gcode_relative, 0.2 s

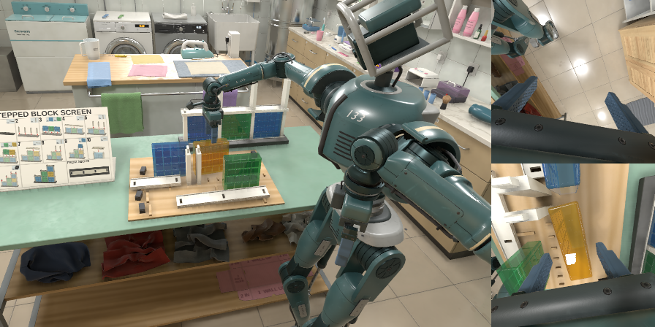R 375 -514 184, 0 0 -100, 13 -99 0, 72. L 238 303 373, 0 -1 -100, 57 82 -1, 110. Base. Camera 588 738 855, -24 -81 -53, -97 24 7

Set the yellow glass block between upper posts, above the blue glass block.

T1 G91 G1 X-0.1 Y-1.2 Z-16.4
